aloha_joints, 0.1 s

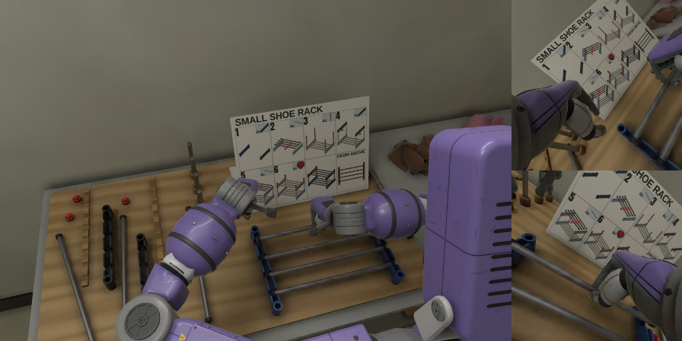R joints 96 21 -81 112 32 -96 86, 498 14 68, 0 -1 -100, 100 -6 0, 1, tips 15 36 124, 17 58 125, 6 45 62, -10 38 58. L joints 105 61 -74 110 69 -61 27, 547 199 143, 0 0 -100, -91 42 0, 12, tips 15 -28 124, 15 -66 125, 7 -43 74, -10 -40 66. Torso joints 390. Base. Camera 18 352 982, 60 -19 -77, -26 -96 3
[1.832, 1.063, -1.298, 1.925, 1.203, -1.073, 0.465, 0.12, 0.015, -0.028, 0.124, 0.015, -0.066, 0.125, 0.007, -0.043, 0.074, -0.010, -0.040, 0.066, 1.676, 0.374, -1.421, 1.948, 0.565, -1.684, 1.496, 0.01, 0.015, 0.036, 0.124, 0.017, 0.058, 0.125, 0.006, 0.045, 0.062, -0.010, 0.038, 0.058, 0.390, 0.000, 0.000, 0.000]

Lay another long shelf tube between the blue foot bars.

[1.832, 1.063, -1.298, 1.925, 1.203, -1.073, 0.465, 0.12, 0.015, -0.028, 0.124, 0.015, -0.066, 0.125, 0.007, -0.043, 0.074, -0.010, -0.040, 0.066, 1.654, 0.369, -1.437, 1.931, 0.535, -1.672, 1.508, 0.00, 0.018, 0.052, 0.118, 0.019, 0.043, 0.119, 0.006, 0.045, 0.062, -0.010, 0.038, 0.058, 0.390, 0.000, 0.000, 0.000]
